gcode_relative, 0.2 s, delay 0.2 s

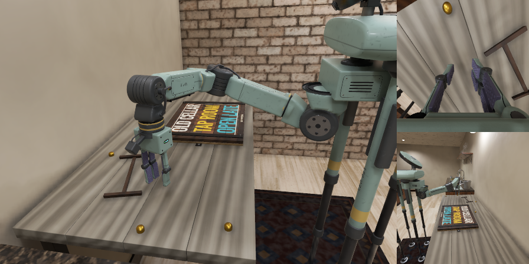R 684 262 75, -1 -1 -100, 93 -38 -1, 39. Base. Camera 451 808 479, 19 -89 -42, -98 -19 -4

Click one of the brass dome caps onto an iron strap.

G91 G1 X4.4 Y37.5 Z-4.6 A0.0 B-0.1 C7.1 S38.5
